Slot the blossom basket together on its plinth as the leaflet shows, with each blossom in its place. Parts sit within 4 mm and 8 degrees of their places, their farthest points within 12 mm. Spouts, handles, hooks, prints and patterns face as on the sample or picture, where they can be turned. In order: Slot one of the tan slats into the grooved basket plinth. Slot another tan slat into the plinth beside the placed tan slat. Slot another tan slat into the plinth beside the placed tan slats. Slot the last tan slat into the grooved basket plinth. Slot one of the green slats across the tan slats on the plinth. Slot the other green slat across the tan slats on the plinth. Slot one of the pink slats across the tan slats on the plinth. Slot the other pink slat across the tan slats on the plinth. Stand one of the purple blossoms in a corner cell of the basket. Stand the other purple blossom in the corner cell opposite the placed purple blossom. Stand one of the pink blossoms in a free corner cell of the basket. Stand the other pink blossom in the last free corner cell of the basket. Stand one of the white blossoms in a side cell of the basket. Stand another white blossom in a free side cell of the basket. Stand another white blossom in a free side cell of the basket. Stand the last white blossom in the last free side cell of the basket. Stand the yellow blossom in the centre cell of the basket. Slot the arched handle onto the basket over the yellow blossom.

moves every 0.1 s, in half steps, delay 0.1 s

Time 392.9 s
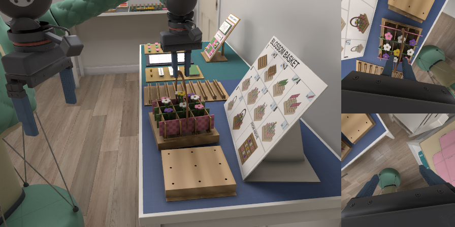C530 R441568369500600500475500403110e323490328 L502583456500600500402500479024e464523577

L494460502
L491432504
L475414508e486468497
L453416512e483466507
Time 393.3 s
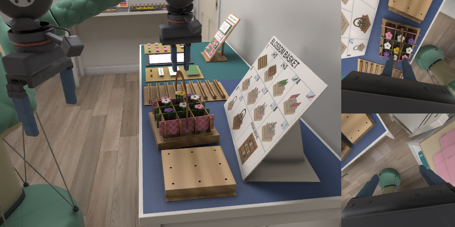C530 R441568369500600500475500403110e323490328 L502576456500600500402500479024e463521577

L438430516e484470513
L431446516e485476517
L441464515e489484511
L457480511e496494506
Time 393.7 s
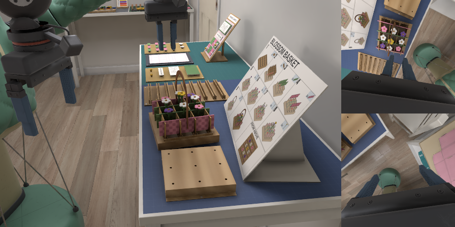C530 R441568369500600500475500403110e323489328 L491562458500600500402500479024e459513581

L477490507e500502500
Le504504494
hold
L499496503
